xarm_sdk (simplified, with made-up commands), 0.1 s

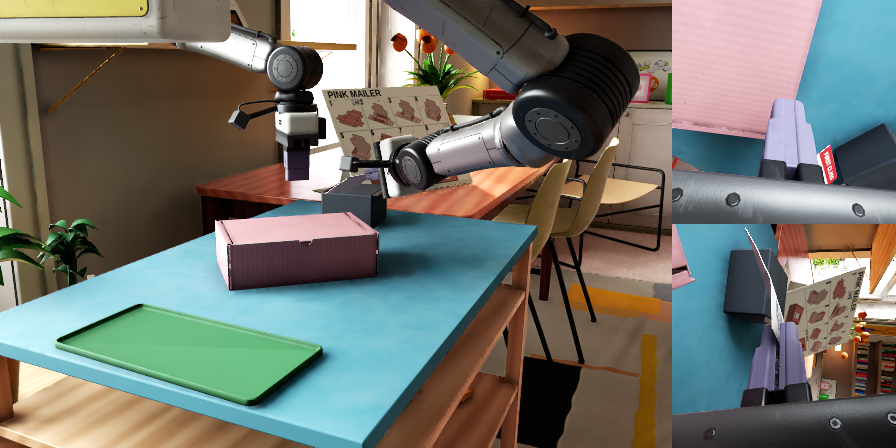R 431 -281 148, 78 58 -25, 15 22 96, 0. L 366 -152 152, 0 0 -100, 88 47 0, 0. Base. Camera -698 -441 341, 95 20 -25, 20 -98 0
right.set_servo_cartesian([430.7, -280.5, 148.1, 104.7, 5.1, 127.8])
right.set_gripper_position(3)
left.set_servo_cartesian([365.8, -152.1, 151.9, -179.8, 0.1, 118.1])
left.set_gripper_position(0)
base.move(0.0, 0.0, 0.0)

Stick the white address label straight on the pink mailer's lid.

right.set_servo_cartesian([391.5, -276.3, 147.9, 103.6, 5.0, 121.2])
right.set_gripper_position(2)
left.set_servo_cartesian([365.6, -152.0, 151.8, -179.9, 0.1, 118.1])
left.set_gripper_position(4)
